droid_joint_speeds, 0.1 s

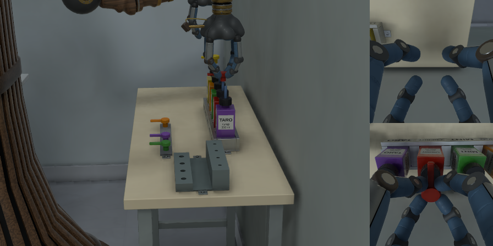R joints -19 17 -2 81 0 -97 -24, 638 -40 212, 1 0 -100, 71 70 1, 22, tips 0 -20 177, 19 0 178, 0 22 177, -22 0 177. L joints 26 15 -10 90 3 -105 -61, 618 413 247, -1 0 -100, -70 71 0, 50, tips 0 35 178, 35 0 178, 0 -35 178, -35 1 178. Torso joints 714. Base. Camera 458 -1734 656, 3 94 -34, 100 -4 -1

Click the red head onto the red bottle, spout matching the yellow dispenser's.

[0.00, 0.01, 0.00, -0.07, 0.00, 0.06, 0.00, 0.96, 0.000, 0.000, 0.000, 0.000, 0.000, 0.000, 0.000, 0.000, 0.000, 0.000, 0.000, 0.000, 0.00, 0.01, 0.00, -0.01, 0.00, 0.00, 0.00, 0.74, 0.000, 0.000, 0.000, 0.000, 0.000, 0.000, 0.000, 0.000, 0.000, 0.000, 0.000, 0.000, -0.001, 0.000, 0.000, 0.00]
